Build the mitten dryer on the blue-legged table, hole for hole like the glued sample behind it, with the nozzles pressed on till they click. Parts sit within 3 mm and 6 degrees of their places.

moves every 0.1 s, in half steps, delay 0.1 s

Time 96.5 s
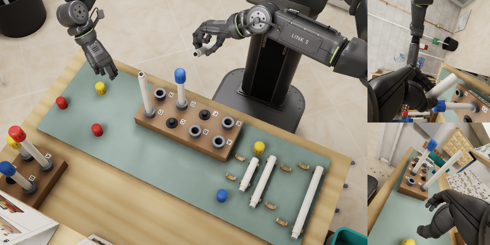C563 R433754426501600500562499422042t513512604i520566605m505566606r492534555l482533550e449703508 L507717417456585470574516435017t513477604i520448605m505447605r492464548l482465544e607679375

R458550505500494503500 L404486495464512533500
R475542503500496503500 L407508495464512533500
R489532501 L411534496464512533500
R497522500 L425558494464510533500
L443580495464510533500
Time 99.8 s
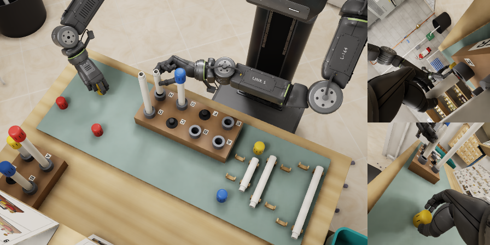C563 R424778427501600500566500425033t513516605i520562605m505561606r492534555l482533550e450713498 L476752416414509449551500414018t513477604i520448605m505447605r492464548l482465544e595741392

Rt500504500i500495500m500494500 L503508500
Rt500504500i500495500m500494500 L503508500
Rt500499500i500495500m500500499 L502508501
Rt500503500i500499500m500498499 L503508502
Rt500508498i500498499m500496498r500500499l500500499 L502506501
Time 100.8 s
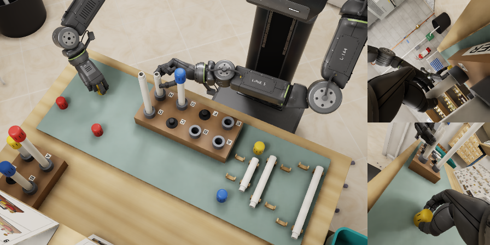C563 R423779427500600500566500425025t513519604i520557605m505557606r492534552l482533548e450714498 L476755416414509449551500414018t513477604i520448605m505447605r492464548l482465544e596744394

hold
Rt500507499r500501498l500500498
R503490500t500512498i499495499m500493498 L503504502t502489497i499505499m500505499r500500501l500501501
R503478500t501518495i499492498m500491496r500501498 L503514502t502483495i498507498m500507497r499500500
R510460500500504500500r500501498l500501499 L503522502i498508498r500500499l500500499
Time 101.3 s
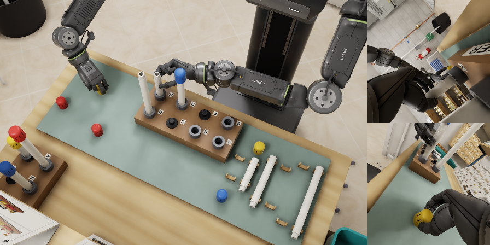C563 R423778427500600500566500425024t513519605i520556605m505556606r492535550l482533545e450713498 L476756416414509449551500414017t513477604i520447605m505447605r492464549l482465544e596744394

R522446497500510500500t501519495i499492498m500490496l500501499e494470526 L503526500t502483495m499508497
R542432492500514500500t501518495r500501498l500501499 L504526501t501492498i500504499m500504499l500500499
R564426487500518500500t501519495i499491498l500501499 L504520501t500501500i501500500m500500501r500500501l500500501
R583420482500522500500t501522493i499490497m499488496 L503512502i500499500m500499500
R596418479500524500500t502524492i499489496m499487495l500501499 Lt500502500i500498500m500498500
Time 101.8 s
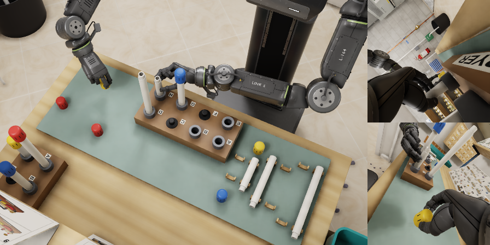C563 R431766425500600500559500420023t513520605i520556605m506556605r492536547l482534544e449707505 L476761416414509449551500414018t513478604i520447606m505447606r492464548l481465544e597748398

R600416477498526499500t502525492i498488496 L509502505t500502500i500497500m500497500
R601416476498526499500 L520498511t500503500i500497500m500497500e510498490
R603416477498526499500i498489497 L539492518502500497500t500507500i500492500m500492499r500501502l501501502
R603416477498526499500 L557484525508498493500t500505500r500502503l501501503
R599418479498524499500 L575468521516496487500t500503500r500501502l500500503
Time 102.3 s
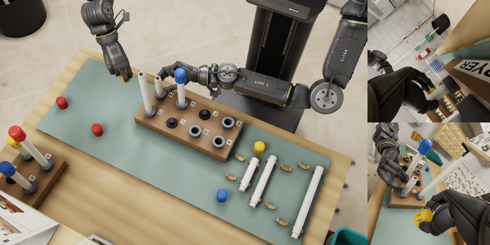C563 R452748420499600500543501410023t513520605i520555605m505556606r492536547l482535543e449701513 L480761418414510449551500414029t513483604i520441606m505441605r492465550l482466545e599748397

R593424480500522497500 L587450513523494480500m500498500r500500502l500500502
R583434482500520497500 L597434501531490474500t500498500i500501499m500501500r500500502
R575446483501518498500e493492477 L600426493534490471500l500500501
R562462486500516500500e494492475 L601430479535490469500i500501500r500500502l500500501
R553482488500512500500 L601440463535490469500r500500502
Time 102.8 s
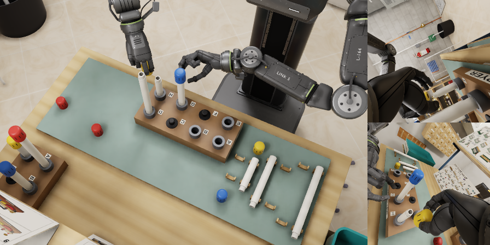C563 R471733415500600500527500404023t513520605i520555605m505556606r492536547l482535543e449698509 L501748418422536449557509419031t513483604i520439605m505439605r492466553l482466548e611730381

R536500493500508500500 L598456445535488469500
R524512496 L593472428535488469500
R511514499498502499500t501518495i499492498m500490497 L586488415536490467500r500500501
L579500404536490467500l500501501
L573510399538488469500e569368494
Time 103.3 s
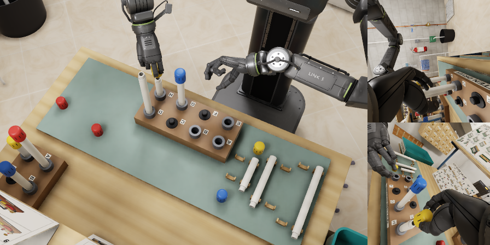C563 R476735414500600500523500403023t513520605i520556605m505556606r492536547l482535543e448699508 L519744406436562455565514425031t513482604i520439605m505439605r492466555l482466549e626713375

Rm500490496 L565516396538488469500e540350501
L556518404535488472500l501500501e504334508
L542514418529490477500
R500500503 L535510421522488482500e422318530
L534508422518488484500e434370529
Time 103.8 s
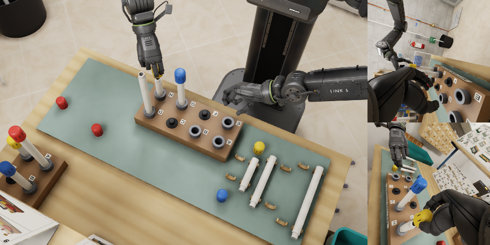C563 R476735414500600500523500403023t513520605i521556605m505556606r492536547l482535543e448699508 L532749388453583471573518434031t513482604i520439605m505439605r492466555l482467550e633682375

L537510425518490481500e466440517
L540518427520492478500e489488504
L544524422524492476500e498510496
L549528413527492473500e495524491
L553530404532490469500e490532487
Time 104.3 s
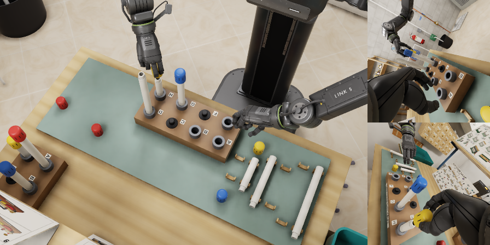C563 R476735414500600500523500403023t513520605i521556605m505556606r492536547l482535543e448699508 L539753371466592482579517442031t513482604i520439605m505439605r492466556l482467550e626668378

L556532398533490468500e480542484
L553534399532488469500e474554482
L548534408530490472500e469566481
L541536420526490474500e471576482
L532538441522492479500e468574485
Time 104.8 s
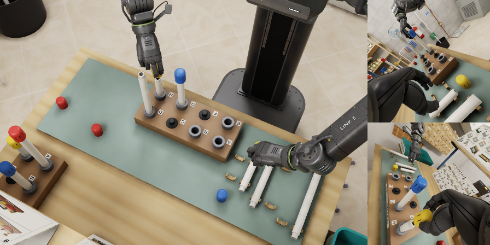C563 R475735414500600500523500403023t513520605i521556605m505556606r492536547l482535543e448699508 L551760351488599503586512451031t513482604i520439605m505439605r492466556l482467550e623677375

Rt502518495 L522538459517494482500e472568490
L512534479510496490500e479554494
L505528491e487538497
L502518497501498498500e491524498
hold
